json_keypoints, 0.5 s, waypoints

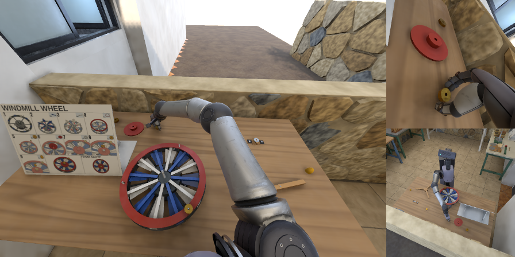R 686 -78 16, 0 0 -100, 97 25 0, 34, tips 13 15 105, 20 61 105, 6 62 105, -8 34 55. Base. Head -26 46. Camera 125 -36 539, 63 -30 -72, -43 -90 0
{"arm": {"points": [686.5, -77.3, 136.1, 660.1, -84.4, 16.2, 712.3, -70.9, 16.0], "thumb": [13.0, 14.8, 104.8], "index": [20.2, 61.0, 105.3], "middle": [5.6, 61.7, 104.9], "ring": [-8.1, 33.8, 55.1]}, "base": [0.0, 0.0, 0.000], "head": [-0.448, 0.798]}

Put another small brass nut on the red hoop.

{"arm": {"points": [686.4, -77.1, 134.5, 668.1, -82.1, 14.6, 704.3, -72.8, 14.5], "thumb": [12.6, 23.9, 104.8], "index": [20.2, 51.5, 105.3], "middle": [5.6, 54.1, 104.9], "ring": [-8.2, 33.8, 55.2]}, "head": [-0.447, 0.798]}
